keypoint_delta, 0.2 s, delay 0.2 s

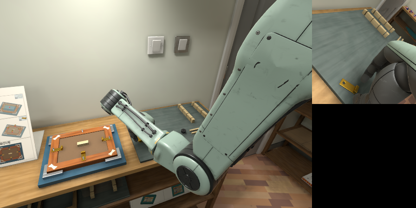R -44 537 592, 0 100 0, 78 0 62, 14, tips 19 33 149, 20 80 150, 8 52 89, -13 48 80. Base. Camera 588, 3 52 85, 100 -5 0

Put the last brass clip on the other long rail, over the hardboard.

R502520501503500505496500499t500500500i500500500m500500500r500500500 B500500500
